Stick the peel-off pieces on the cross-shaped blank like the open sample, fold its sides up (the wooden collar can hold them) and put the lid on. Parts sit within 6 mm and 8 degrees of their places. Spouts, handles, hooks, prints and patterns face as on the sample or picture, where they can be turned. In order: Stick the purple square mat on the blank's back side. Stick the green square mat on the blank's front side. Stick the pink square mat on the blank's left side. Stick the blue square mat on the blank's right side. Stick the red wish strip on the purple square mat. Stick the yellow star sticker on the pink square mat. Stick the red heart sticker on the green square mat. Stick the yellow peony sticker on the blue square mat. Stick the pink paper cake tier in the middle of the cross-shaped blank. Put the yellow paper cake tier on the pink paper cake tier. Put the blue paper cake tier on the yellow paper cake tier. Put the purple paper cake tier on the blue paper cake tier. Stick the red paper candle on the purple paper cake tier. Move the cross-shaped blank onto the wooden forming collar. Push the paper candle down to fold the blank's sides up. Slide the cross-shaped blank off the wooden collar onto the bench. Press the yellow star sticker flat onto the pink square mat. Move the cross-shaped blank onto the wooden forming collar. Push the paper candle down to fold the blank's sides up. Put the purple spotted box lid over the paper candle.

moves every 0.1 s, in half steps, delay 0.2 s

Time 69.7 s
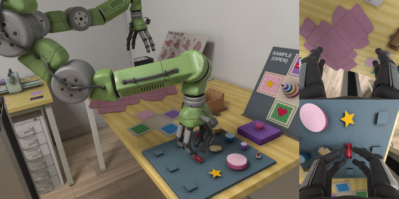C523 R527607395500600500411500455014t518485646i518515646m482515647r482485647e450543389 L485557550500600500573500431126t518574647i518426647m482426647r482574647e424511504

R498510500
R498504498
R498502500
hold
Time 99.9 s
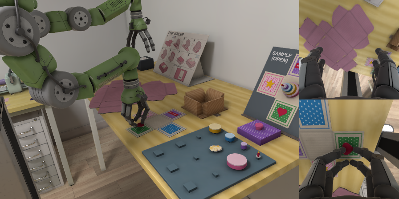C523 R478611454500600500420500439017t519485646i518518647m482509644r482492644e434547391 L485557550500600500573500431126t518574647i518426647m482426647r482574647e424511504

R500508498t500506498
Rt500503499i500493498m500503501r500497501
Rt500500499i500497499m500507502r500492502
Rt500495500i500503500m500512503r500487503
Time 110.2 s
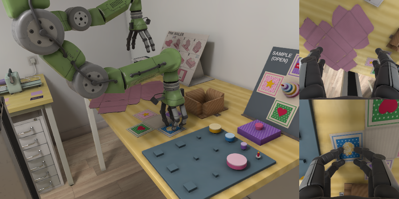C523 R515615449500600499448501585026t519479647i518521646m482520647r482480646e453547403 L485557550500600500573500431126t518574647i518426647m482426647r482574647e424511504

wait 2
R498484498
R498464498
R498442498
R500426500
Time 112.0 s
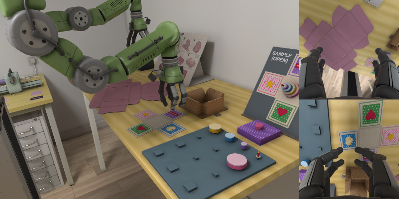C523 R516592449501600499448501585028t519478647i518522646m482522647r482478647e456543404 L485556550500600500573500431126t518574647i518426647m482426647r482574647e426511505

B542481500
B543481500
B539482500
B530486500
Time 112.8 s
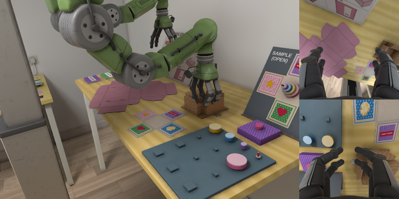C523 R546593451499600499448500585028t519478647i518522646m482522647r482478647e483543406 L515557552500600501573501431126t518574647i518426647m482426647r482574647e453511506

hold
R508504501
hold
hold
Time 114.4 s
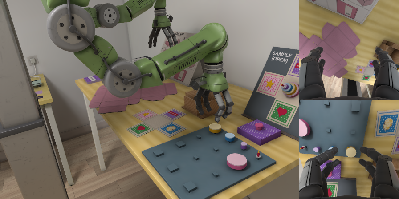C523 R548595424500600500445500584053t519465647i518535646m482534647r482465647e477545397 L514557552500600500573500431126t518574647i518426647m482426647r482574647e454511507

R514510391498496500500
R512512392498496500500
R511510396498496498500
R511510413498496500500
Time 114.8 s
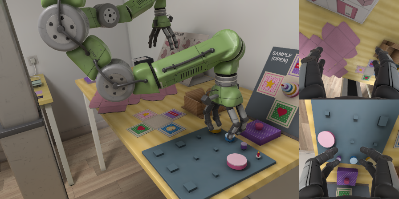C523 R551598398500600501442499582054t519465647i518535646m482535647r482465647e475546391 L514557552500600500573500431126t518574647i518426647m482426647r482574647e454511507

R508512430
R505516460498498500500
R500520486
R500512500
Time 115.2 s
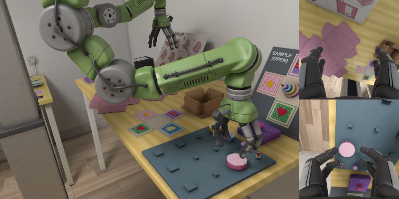C523 R553601383499600501441499580054t519465647i518535646m482535647r482465647e477546389 L514557552500600500573500431126t518574647i518426647m482426647r482574647e454511507

R498504502
hold
hold
hold
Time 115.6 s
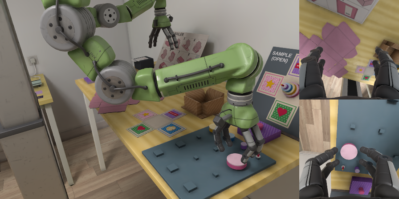C523 R553603383500600500440500580054t519465647i518535646m482535647r482465647e476546389 L514557552500600500573500431126t518574647i518426647m482426647r482574647e454511507

R502508500
R504516503
R502522502500502498500
R500524500
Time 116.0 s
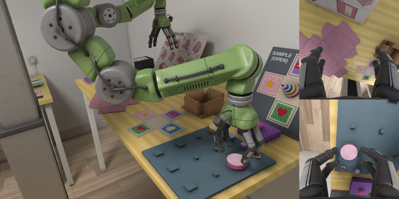C523 R554604383500600500440500580054t519465647i518535646m482535647r482465647e476546389 L514557552500600500573500431126t518574647i518426647m482426647r482574647e454511507

R498522500
R498516500
R498512500
R498506500
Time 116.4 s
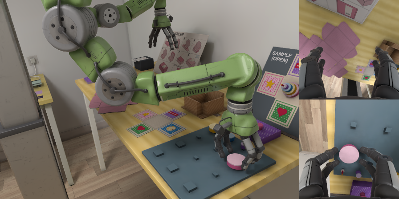C523 R554609383500600500441500581054t519465647i518535646m482535647r482465647e476547389 L514557552500600500573500431126t518574647i518426647m482426647r482574647e454511507

hold
hold
R498500500t500503500i500497500m500497500r500503500
Rt500505500i500495500m500495500r500505500
Rt500505500
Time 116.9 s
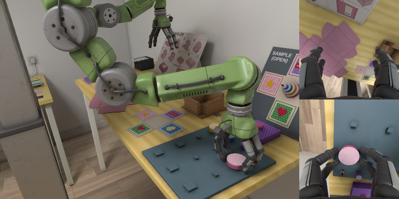C523 R554610383501600500441500581054t519465647i518535646m482535647r482465647e476547389 L514557552500600500573500431126t518574647i518426647m482426647r482574647e454511507

Rt500505500i500495500m500495500r500505500
Rt500505500i500495500m500495500r500505500
Rt500505500i500495500m500495500r500505500
Rt500500499i500495500m500495500r500505500
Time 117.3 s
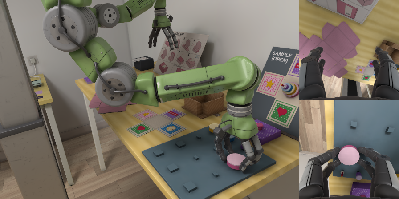C523 R554611383501600500441500581042t519471647i518529647m482529647r482471647e476547389 L514557552500600500573500431126t518574647i518426647m482426647r482574647e454511507

Rt500503499i500497499m500497499r500503499
Rt500508498i500491497m500490497r500509497
Rt500510498i500488497m500488497r500512497
Rm500489497r500512497
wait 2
R498494500
R498488500
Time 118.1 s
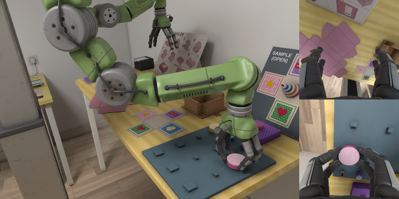C523 R554611383501600500441500581038t519473646i518527646m482526646r482474646e476547389 L514557552500600500573500431126t518574647i518426647m482426647r482574647e454511507

R498474500
R495462503
R479454527
R460456554
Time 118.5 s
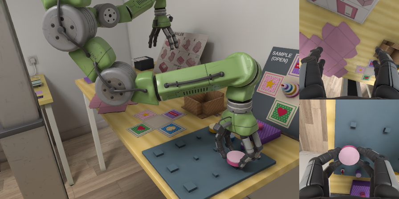C523 R554607384501600500441501581038t519473646i518527646m482526646r482474646e476547389 L514557552500600500573500431126t518574647i518426647m482426647r482574647e454511507

R445470576t500509498i500488497m500488497r500512497
R436486589t500510497i500486496m500487496r500513496
R434496592t500511497i500484496m500485496r500515496
R434500592i500484495m500484495r500516495
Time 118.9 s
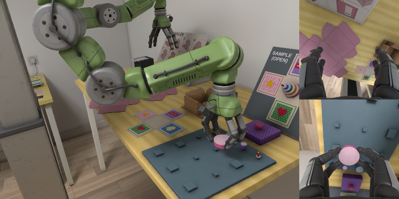C523 R544599399501600499441501581037t519473646i518527646m482526646r482474646e466547391 L514557552500600500573500431126t518574647i518426647m482426647r482574647e454511507

R433500594
R433500594i500484495
R434500592t499511497
R434500592
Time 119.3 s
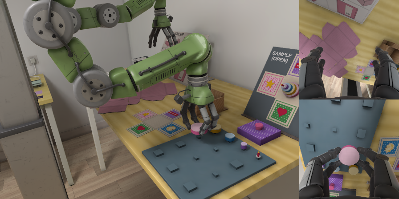C523 R531599416501600499441502581037t519474646i518526646m482525646r482474646e460547390 L514557552500600500573500431126t518574647i518426647m482426647r482574647e454511507

R434502592
R433502594
R435500595
R436500593504500503500
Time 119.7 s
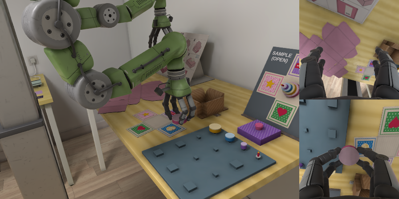C523 R518599436501600499441502581037t518474646i518526646m482525646r482474646e458548387 L514557552500600500573500431126t518574647i518426647m482426647r482574647e454511507

R436506591
R439514585
R452528567
R466538547
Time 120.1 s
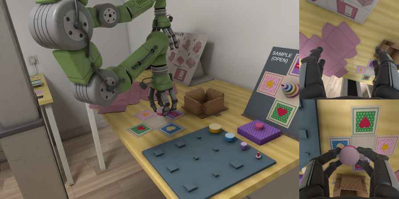C523 R504600455501600500441501581037t518474646i518526646m482525646r482474646e462549390 L514557552500600500573500431126t518574647i518426647m482426647r482574647e454511507

R482538525
R492528509
R498516500
R500506498t500508498i500489497m500490497r500510497
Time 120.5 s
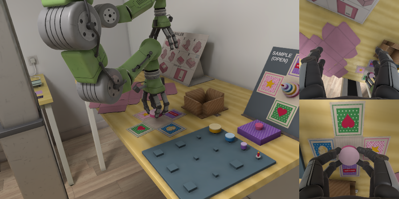C523 R498608464500600500441500581037t518474646i518526646m482525646r482474646e464550395 L514557553500600500573500431126t518574647i518426647m482426647r482574647e454511507

hold
hold
hold
hold
R501500496
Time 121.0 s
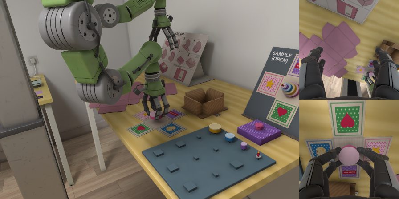C523 R498609464500600500441500581037t519473646i518527646m482526646r482474646e464550395 L514557553500600500573500431126t518574647i518426647m482426647r482574647e454511507

hold
hold
hold
R502510498
R504520499500498500500
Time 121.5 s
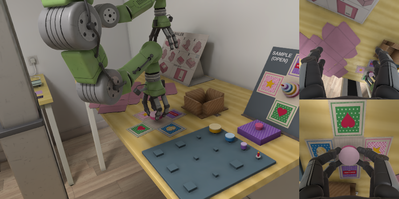C523 R498609464500600500441500581037t519473646i518527646m482526646r482474646e464550395 L514557552500600500573500431126t518574647i518426647m482426647r482574647e454511507

R502522498
R498518498
R498514498
R498510498t500506498i500492498m500492498r500508498
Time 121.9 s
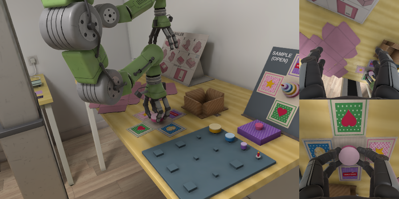C523 R499613464500600500440500580037t519473646i518527646m482526646r482474646e464550395 L514557553500600500573500431126t518574647i518426647m482426647r482574647e454511507

Rt500502500i500497500m500497500r500503500
R498498498t500499500i500501500m500501500r500499500
Rt500499500i500501500m500501500r500499500
Rt500498500i500502500m500502500r500498500
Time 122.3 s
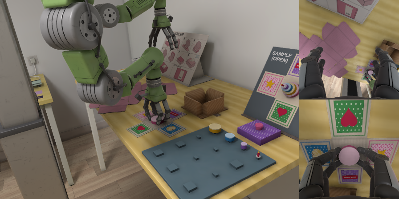C523 R499615464500600500440500580039t519472647i518528647m482527647r482473646e464551395 L514557552500600500573500431126t518574647i518426647m482426647r482574647e454511507

Rt500498500i500502500m500502500r500498500
Rt500495500i500505500m500505500r500495500
Rm500505500r500495500
Ri500503500
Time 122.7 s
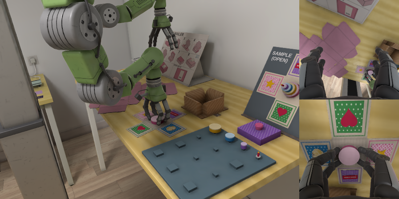C523 R499615464500600500440500580045t519470647i518530646m482529646r482471646e464551395 L514557553500600500573500431126t518574647i518426647m482426647r482574647e454511507

hold
hold
hold
R500480500t500505500i500495500m500495500r500505500
R500458498
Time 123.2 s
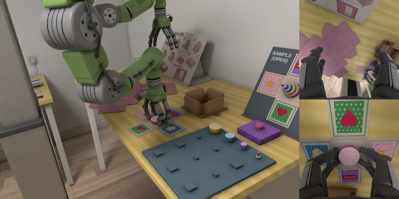C523 R499615464500600500440500580050t519467647i518533646m482533646r482467646e464551395 L514557552500600500573500431126t518574647i518426647m482426647r482574647e454511507

R505432495
R512416490t500504499i500495499m500495499r500505499
R534412477t500501500i500499500m500499500r500501500
R557426461
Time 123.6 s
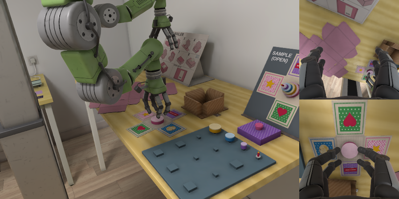C523 R500604463500600501440500580041t519471647i518529646m482529646r482471646e464550395 L514557553500600500573500431126t518574647i518426647m482426647r482574647e454511507

R578452448
R589478440
R594494435
R596500435
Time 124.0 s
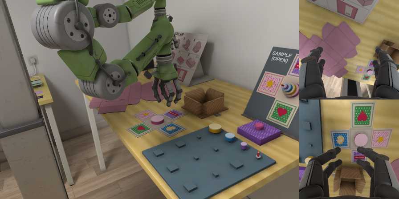C523 R516591453500600501440499580039t519472647i518528646m482528646r482472646e466546396 L514557552500600500573500431126t518574647i518426647m482426647r482574647e454511507

R596500437
R594500437
R591510438
R585522441
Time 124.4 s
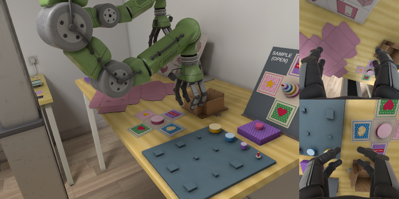C523 R533591442499600501440499580039t519472647i518528646m482528646r482472646e471546397 L514557552500600500573500431126t518574647i518426647m482426647r482574647e454511507

R562538456
R537548472
R516544487
R505530495
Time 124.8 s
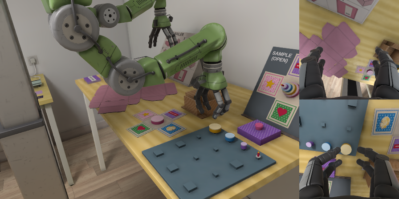C523 R550598431499600501440499580039t519472647i518528646m482528646r482472646e480545399 L514557552500600500573500431126t518574647i518426647m482426647r482574647e454511507

R498516498
R498504500
hold
hold
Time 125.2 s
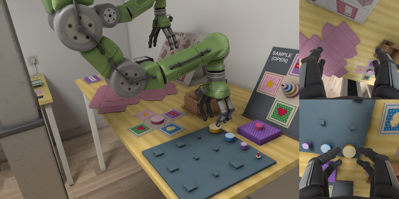C523 R550603431500600500440500580039t519472647i518528646m482528646r482472646e480546398 L514557552500600500573500431126t518574647i518426647m482426647r482574647e454511507

hold
R500508500
R500516500
R500520500
R498522500
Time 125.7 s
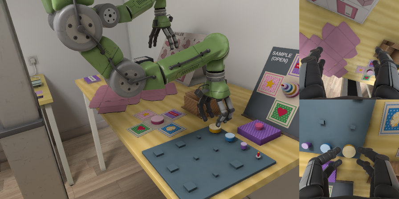C523 R550603431500600500440500580039t519472647i518528646m482528646r482472646e480546399 L514557552500600500573500431126t518574647i518426647m482426647r482574647e454511507

R496522499
R498518498
R498512498
R498506500
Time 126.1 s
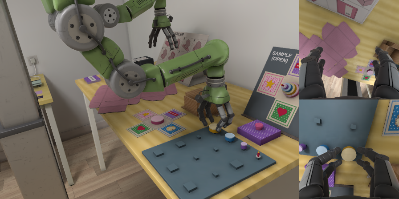C523 R550609431500600500440500580039t519472647i518528646m482528646r482472646e480547399 L514557552500600500573500431126t518574647i518426647m482426647r482574647e454511507

R500502500
hold
hold
Rt500503500i500498500m500498500r500502500
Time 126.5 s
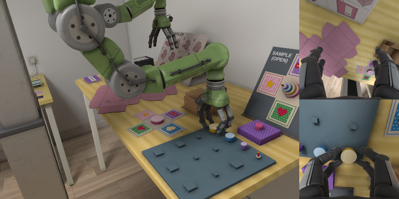C523 R550610431500600500440500580039t519472647i518528646m482528646r482472646e480547398 L514557552500600500573500431126t518574647i518426647m482426647r482574647e454511507

Rt500505500i500495500m500495500r500504500
Rr500504500
Rt500505500i500495500m500495500r500504500
Rt500505500i500495500m500496500r500504500
Rt500505500m500496500r500504500
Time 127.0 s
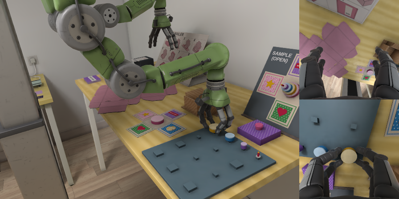C523 R551610431500600500440500580031t519477646i518524646m482524646r482476646e480547399 L514557552500600500573500431126t518574647i518426647m482426647r482574647e454511507

Rt499500500i500495500m500496500r500504500
Ri500501500m500495500r500504500
Rt500504499i500496499m500496499r500503499
Rt500509497i500491497m500491497r500509497
Rt500511497i500488496m500490496r500511496
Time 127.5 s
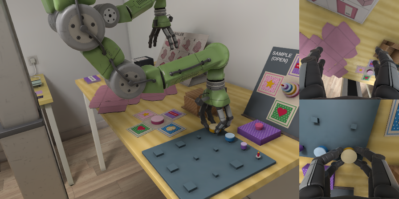C523 R551610431500600500440500580025t518479647i518520647m482520647r482479647e480547398 L514557552500600500573500431126t518574647i518426647m482426647r482574647e454511507

Rm500490496
hold
Rt500508497
Rt500509497i500488496m500488496r500512496
Rt500511496i500486495m500487495r500513495
Rt500512496i500484495m500485495r500515495
Ri500484494m500485494
R498496500
hold
Rt499509496i500488495m500489496r500511496
Rt499507498i500490497m500492498r500508498
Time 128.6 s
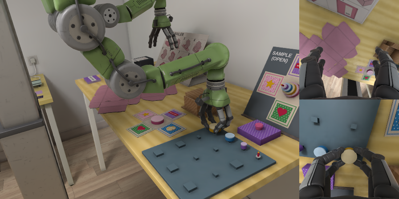C523 R551610431500600500440500580020t520482646i518518646m482517645r482482646e480547399 L514557552500600500573500431126t518574647i518426647m482426647r482574647e454511507

Rr500509497
R498498500
R498494500t499507497
R498484500
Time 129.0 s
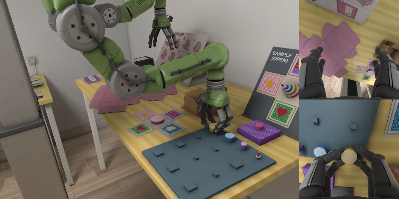C523 R551610431500600500440500580021t519482647i518519646m482518646r482481646e480547399 L514557552500600500573500431126t518574647i518426647m482426647r482574647e454511507

R498470498
R483458507
R458454523
R434462542i500488496m500490497
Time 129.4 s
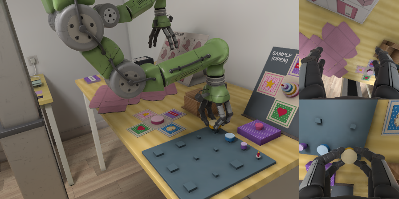C523 R550606431500600500440500580021t519482646i518519646m482518646r482481646e480547398 L514557552500600500573500431126t518574647i518426647m482426647r482574647e454511507

R416478553t499509497i500486495m500488496r500511496
R407490557t499510496i500485494m500487495r500513495
R405496557i500484494m500486495r500514495
R407500557
